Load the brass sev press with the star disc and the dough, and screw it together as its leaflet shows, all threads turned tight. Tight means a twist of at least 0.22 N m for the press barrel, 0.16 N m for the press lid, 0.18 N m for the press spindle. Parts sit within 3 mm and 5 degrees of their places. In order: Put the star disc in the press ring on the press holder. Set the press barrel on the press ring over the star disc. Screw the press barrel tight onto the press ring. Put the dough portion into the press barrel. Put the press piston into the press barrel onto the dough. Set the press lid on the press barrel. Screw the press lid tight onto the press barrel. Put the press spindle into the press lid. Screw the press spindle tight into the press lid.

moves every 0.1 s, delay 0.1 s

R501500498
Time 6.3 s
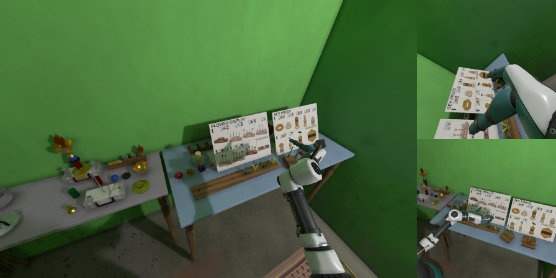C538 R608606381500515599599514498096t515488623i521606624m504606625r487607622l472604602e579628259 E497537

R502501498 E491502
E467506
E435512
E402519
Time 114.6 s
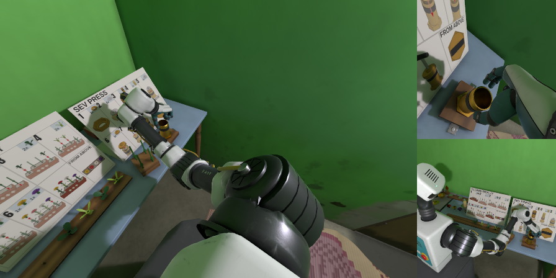C548 R449629393500600500541500591060t516510625i524584625m506584626r490540566l478539559e491613316 E444547

R489482489506484504500
R481484481509475506500
R475484475513468507500
R469485469515463506500
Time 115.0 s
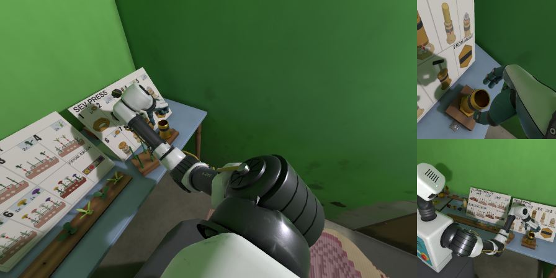C548 R444621389494600508522494597060t516510625i524584625m506584626r490540566l478539559e492616313 E444547

R465485465516460505500
R462485460516460503500
R463486458515462502500
R465488460512466501500
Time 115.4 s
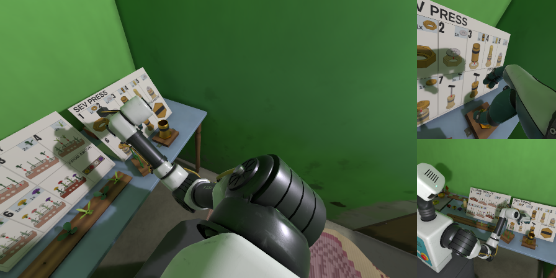C548 R428614376480595522470473591060t516510625i524584625m506584626r490540566l478539559e494623299 E444547

R469491464510470501500
R474494468508475500500
R480496473507480499500
R488498484504487500500
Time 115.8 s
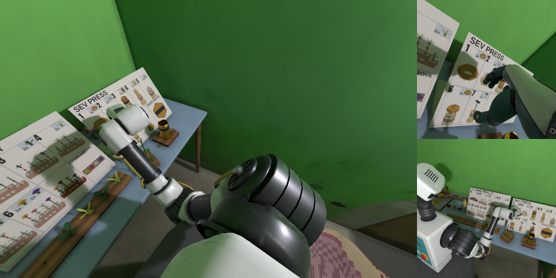C548 R416609362470592526438461568060t516510625i524584625m506584626r490540566l478539559e490625289 E444547

R496500494
hold
hold
hold
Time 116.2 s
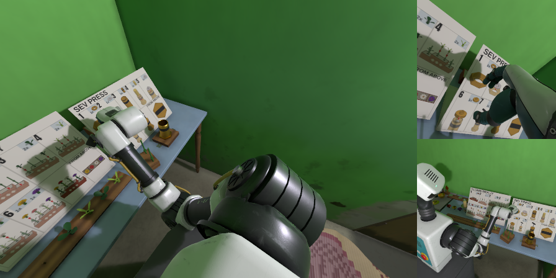C548 R411608356467591526428458556060t516510625i524584625m506584626r490540566l478539559e489625286 E444547

hold
hold
R502501502
hold
hold
R502501501
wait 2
B500502502
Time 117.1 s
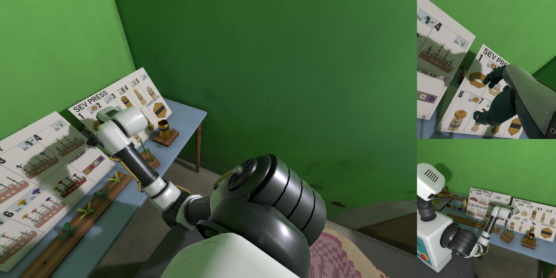C548 R411608357467591526429458556060t516510625i524584625m506584626r490540566l478539559e489625287 E444547

B499510507
B498521514
B496532522
B495543529
